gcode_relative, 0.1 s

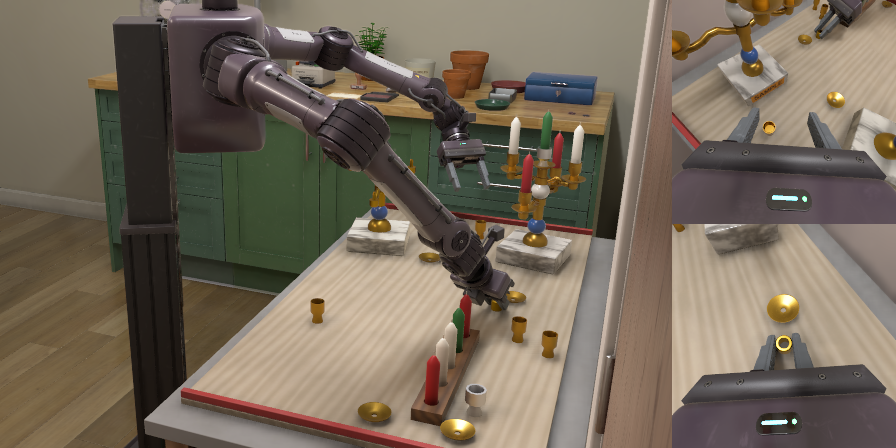R 591 -262 32, 55 45 -71, 63 -78 0, 23. L 663 148 152, 9 -75 -66, -99 -12 0, 70. Base. Camera 31 -1648 729, 15 93 -34, 99 -16 1

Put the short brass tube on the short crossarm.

T1 G91 G1 X-2.2 Y4.9 Z9.3 A0.0 B0.0 C0.0 S12.7
T2 G91 G1 X-6.2 Y-3.0 Z4.1 A0.2 B-0.1 C-1.3 S69.7
